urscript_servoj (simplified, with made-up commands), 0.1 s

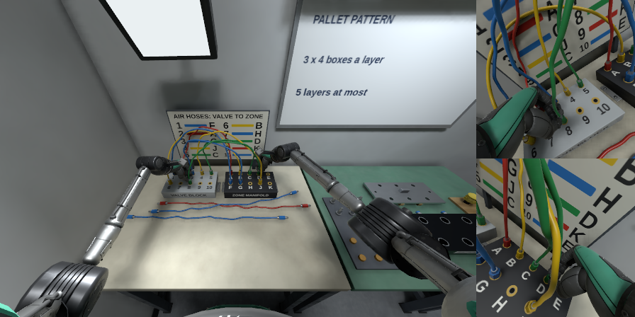R joints 49 19 -47 56 47 -48 14, 637 -107 78, -3 19 -98, 98 22 1, 2, tips 15 36 124, 24 55 126, 6 51 125, -10 41 61, -22 40 55. L joints 24 20 -11 81 32 -62 5, 574 230 79, 0 -19 -98, -100 7 -1, 0, tips 14 -40 123, 25 -56 126, 6 -49 122, -10 -43 56, -22 -42 51. Torso joints 399. Base. Head 0 40. Camera 85 0 617, 76 0 -65, 0 -100 0
right: servoj([0.8638, 0.3251, -0.8279, 0.9778, 0.8224, -0.8373, 0.2376])
right: rq_move(249)
right: set_thumb([0.015, 0.036, 0.124])
right: set_index([0.024, 0.055, 0.126])
right: set_middle([0.006, 0.051, 0.125])
right: set_ring([-0.010, 0.041, 0.061])
right: set_little([-0.022, 0.040, 0.055])
left: servoj([0.4160, 0.3567, -0.1916, 1.4050, 0.5514, -1.0859, 0.0887])
left: rq_move(255)
left: set_thumb([0.014, -0.040, 0.123])
left: set_index([0.025, -0.056, 0.126])
left: set_middle([0.006, -0.049, 0.122])
left: set_ring([-0.010, -0.043, 0.056])
left: set_little([-0.022, -0.042, 0.051])
set_torso([0.399])
set_base([0.000, 0.000, 0.0000])
set_head([0.0006, 0.6993])

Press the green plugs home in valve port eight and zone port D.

right: servoj([0.8665, 0.3255, -0.8303, 0.9833, 0.8164, -0.8558, 0.2451])
right: rq_move(255)
right: set_thumb([0.016, 0.041, 0.123])
right: set_index([0.022, 0.049, 0.124])
right: set_middle([0.006, 0.050, 0.124])
right: set_little([-0.021, 0.040, 0.055])
left: servoj([0.4222, 0.3570, -0.1958, 1.4047, 0.5481, -1.1048, 0.0937])
left: set_thumb([0.016, -0.048, 0.120])
left: set_index([0.022, -0.047, 0.123])
left: set_middle([0.006, -0.049, 0.123])
left: set_little([-0.021, -0.042, 0.051])
set_base([0.000, 0.000, 0.0002])
